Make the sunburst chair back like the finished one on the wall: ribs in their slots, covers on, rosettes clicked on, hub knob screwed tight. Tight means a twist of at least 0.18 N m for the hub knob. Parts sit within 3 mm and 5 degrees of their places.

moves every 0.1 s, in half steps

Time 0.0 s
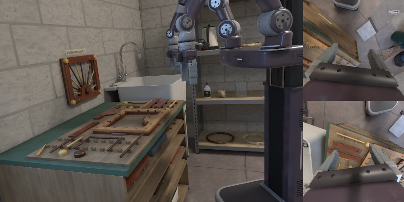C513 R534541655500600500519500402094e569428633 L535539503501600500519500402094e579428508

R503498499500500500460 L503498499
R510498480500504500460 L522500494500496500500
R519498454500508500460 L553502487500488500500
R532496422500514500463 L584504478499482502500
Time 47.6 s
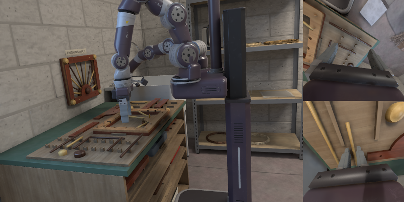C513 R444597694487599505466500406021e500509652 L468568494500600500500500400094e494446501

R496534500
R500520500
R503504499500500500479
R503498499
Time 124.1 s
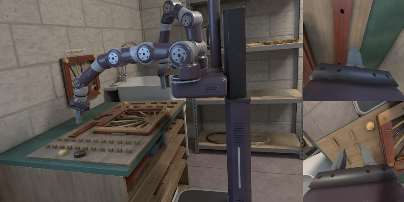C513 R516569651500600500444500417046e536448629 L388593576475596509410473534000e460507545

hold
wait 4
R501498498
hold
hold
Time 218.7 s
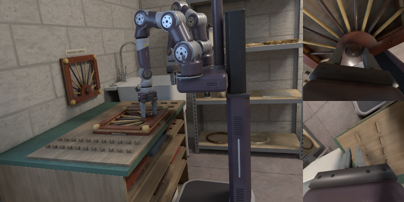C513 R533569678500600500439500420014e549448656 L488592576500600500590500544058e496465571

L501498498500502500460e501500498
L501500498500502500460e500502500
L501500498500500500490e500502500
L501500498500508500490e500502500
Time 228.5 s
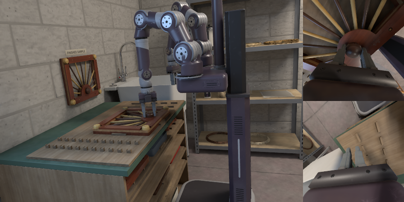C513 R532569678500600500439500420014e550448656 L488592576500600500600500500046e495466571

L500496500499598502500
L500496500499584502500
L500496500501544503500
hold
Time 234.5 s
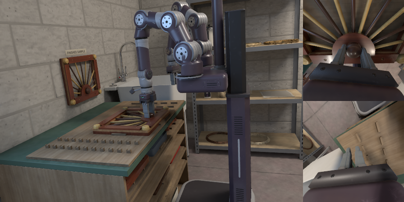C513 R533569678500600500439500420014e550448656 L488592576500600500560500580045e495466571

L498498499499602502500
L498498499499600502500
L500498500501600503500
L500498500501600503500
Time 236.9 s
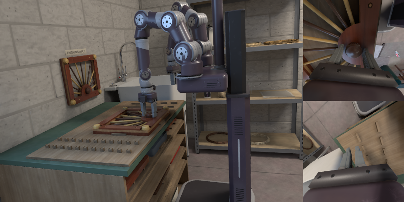C513 R533569678500600500439500420014e550448656 L488592576500600500587500451058e495466571

L501500498500398500500
L501500498502400501500
L501498498502400501500
L501498498500400500500
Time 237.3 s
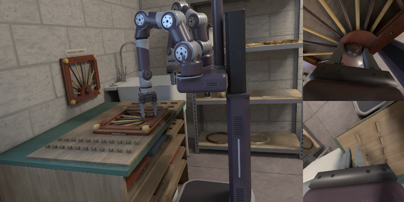C513 R533569678500600500439500420014e550448656 L488593576500600500596500528058e496466570

L503498499500398500500
L502498501500400500500
L500498500500398500500
L501500498502398501500
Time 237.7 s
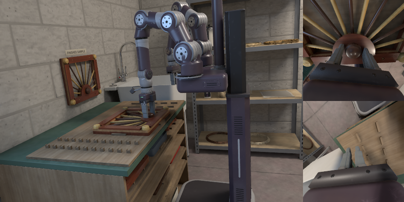C513 R532569678500600500439500420014e550448656 L488593576500600500547500588058e495466571

L501500498502400501500
L501498498500400500500
L501498498500398500500
L501498498502398501500
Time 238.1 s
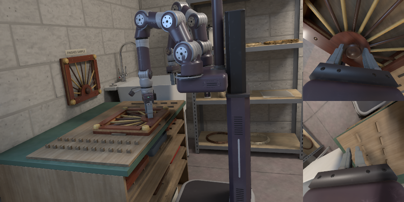C513 R532569678500600500439500420014e550448656 L487593576499600500471500596058e496466571

L501498498503398499500
L501498498501400498500
L501500498500400500500
L503500499500402500500
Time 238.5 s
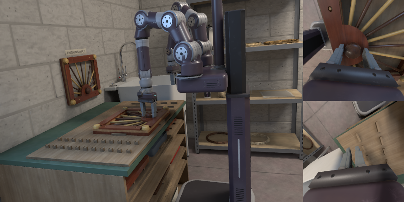C513 R532569678500600500439500420014e550448656 L487593576499600500411499546058e496466571

L503498499500434500500
L501498498500476500500
hold
L501500498502502501460
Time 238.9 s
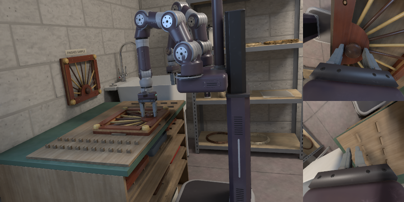C513 R532569678500600500439500420014e550448656 L487593576499600500404500527058e496466571

L503500499502502501460
L503498499500500500460
L501498498500500500490
L501498498500504500490
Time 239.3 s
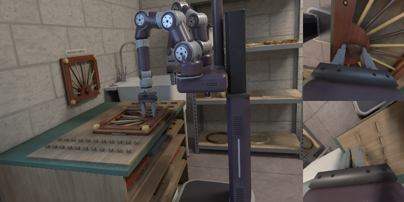C513 R533569678500600500439500420014e550448656 L488593576499600500404500528045e496466570

L501498498500538500490
L501498498500580500500
L501498498500600500500
L501498498499604502500
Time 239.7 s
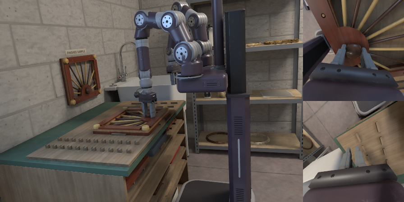C513 R532569678500600500439500420014e550448656 L488593576500600500437500578045e495466570

L503498499499606502500
L503498499499604502500
L503498499499602502500
L503498499497604501500
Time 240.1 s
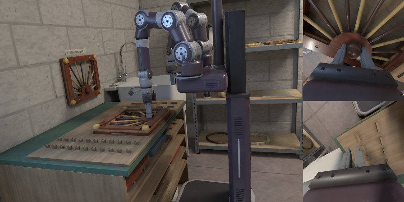C513 R532569678500600500439500420014e550448656 L488593576499600501513499599045e496466570

L503498499497604501500
L501498498497604501500
L501498498497604501500
L501498498499604502500
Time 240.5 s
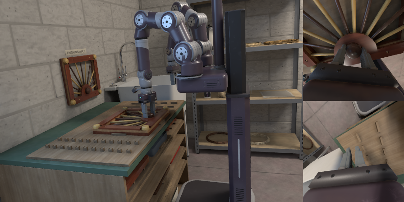C513 R532569678500600500439500420014e550448656 L488593576500600501581499559045e495466571

L501498498499604502500
L501498498498606504500
L501498498498604504500
L501498498499604502500
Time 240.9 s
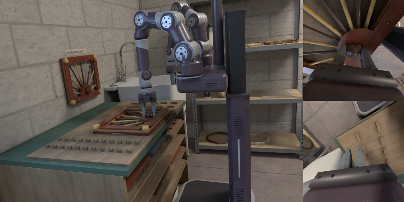C513 R532569678500600500439500420014e550448656 L488593576501600500598499481045e495466571

L501498498501604503500
L501496498501600503500
L501496498499572502500
L501496498500532500500
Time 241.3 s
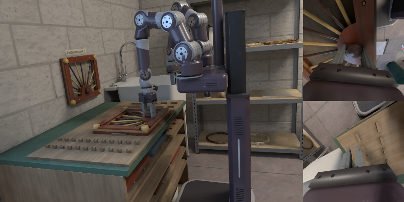C513 R532569678500600500439500420014e550448656 L488593576499600500572500430047e495466571

hold
L501498498
hold
hold
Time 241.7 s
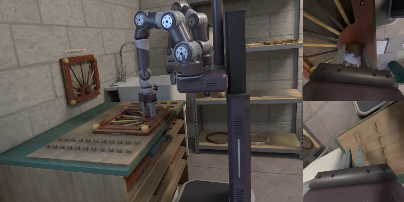C513 R533569678500600500439500420014e550448656 L488593576500600500571500430046e495466571

hold
hold
L501498498500504500516
hold
hold
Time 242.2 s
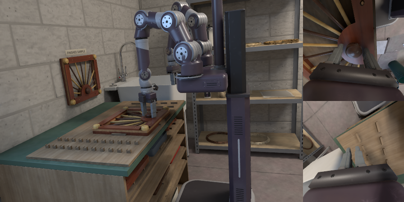C513 R533569678500600500439500420014e550448656 L487593576500600500570500429062e495466571

hold
L503494499
L503472499
L501454498
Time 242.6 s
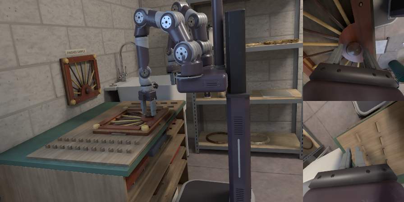C513 R532569678500600500439500420014e550448656 L488588576500600500570500429062e495463571

L501454498
L503462499
L503466499
L503466499
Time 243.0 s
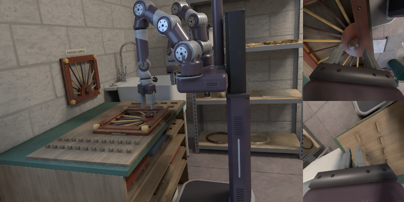C513 R532569678500600500439500420014e550448656 L488580576500600500570500428062e495454571

L503474497502498501500
L503480497
L502482496
L502486496
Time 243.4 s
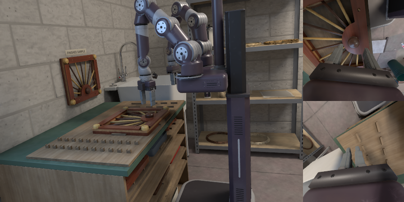C513 R533569678500600500439500420014e550448656 L488576576499600502570502429062e497450569

L503490499
L503496499
hold
hold
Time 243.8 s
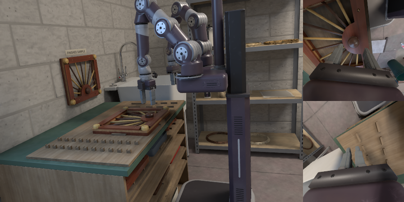C513 R532569678500600500439500420014e550448656 L488575576500600502570502429062e498449568

L501498498500500500500
hold
hold
hold
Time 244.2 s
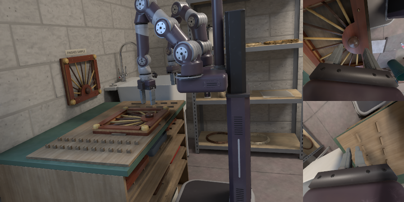C513 R532569678500600500439500420014e550448656 L488575576500600502570502429062e498449568

hold
hold
hold
hold
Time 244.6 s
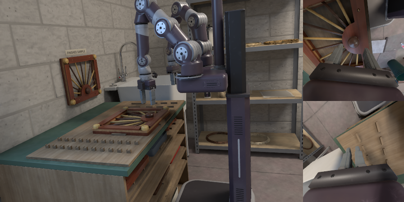C513 R532569678500600500439500420014e550448656 L488575576500600502570502429062e498449568

hold
hold
hold
hold
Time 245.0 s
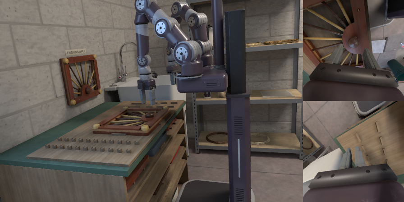C513 R532569678500600500439500420014e550448656 L488575576500600502570502429062e498449568

done
